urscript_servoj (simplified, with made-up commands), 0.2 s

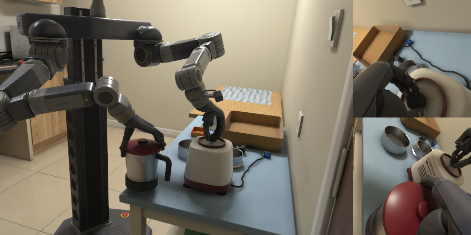R joints 44 65 -83 101 86 -70 -34, 422 -54 142, 0 0 -100, 9 100 0, 96, tips 15 -10 122, 21 120 114, 4 117 118, -13 116 116, -28 113 96. L joints 17 100 -110 76 84 -104 145, 522 177 176, 0 0 -100, -1 -100 0, 22, tips 16 -29 124, 24 -67 125, 6 -65 125, -10 -43 56, -22 -42 51. Torso joints 544. Base. Camera 1133 -525 516, -72 63 -29, 65 76 5
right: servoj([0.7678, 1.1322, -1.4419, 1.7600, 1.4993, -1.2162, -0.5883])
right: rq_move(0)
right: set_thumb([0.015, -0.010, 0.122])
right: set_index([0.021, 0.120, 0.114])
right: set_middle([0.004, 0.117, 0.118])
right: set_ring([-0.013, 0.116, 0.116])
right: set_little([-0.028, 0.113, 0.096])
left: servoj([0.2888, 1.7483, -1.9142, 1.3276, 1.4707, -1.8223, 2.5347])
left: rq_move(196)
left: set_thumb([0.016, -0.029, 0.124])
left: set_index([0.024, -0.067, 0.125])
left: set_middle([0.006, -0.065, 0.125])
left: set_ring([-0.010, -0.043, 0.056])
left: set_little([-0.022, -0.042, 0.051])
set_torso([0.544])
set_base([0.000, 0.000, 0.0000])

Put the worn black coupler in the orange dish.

right: servoj([0.7683, 1.1343, -1.4394, 1.7627, 1.5010, -1.2169, -0.5866])
right: set_thumb([0.012, 0.029, 0.123])
right: set_index([0.018, 0.099, 0.120])
right: set_middle([0.005, 0.098, 0.121])
right: set_ring([-0.011, 0.107, 0.119])
right: set_little([-0.028, 0.114, 0.095])
left: servoj([0.2885, 1.7544, -1.9138, 1.3281, 1.4765, -1.8247, 2.5327])
left: rq_move(237)
left: set_thumb([0.018, -0.049, 0.118])
left: set_index([0.021, -0.052, 0.121])
left: set_middle([0.006, -0.056, 0.122])
left: set_ring([-0.011, -0.043, 0.056])
left: set_little([-0.021, -0.041, 0.051])
